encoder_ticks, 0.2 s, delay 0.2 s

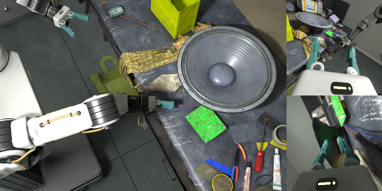R joints 13 78 24 95 21 -82 72, 588 -201 79, 88 -45 -16, -9 17 -98, 15. L joints 97 64 62 135 -131 -41 -144, 397 169 267, 54 -84 -7, -84 -54 7, 72. Torso joints 679. Camera 301 -548 1189, 18 36 -92, 89 -46 -1
2195,2941,2320,3132,2292,1114,2865,15,3147,2778,2750,3583,558,1582,406,72,679

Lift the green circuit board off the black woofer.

2170,2976,2359,3009,2455,1161,2715,15,3147,2778,2750,3583,557,1581,406,72,679
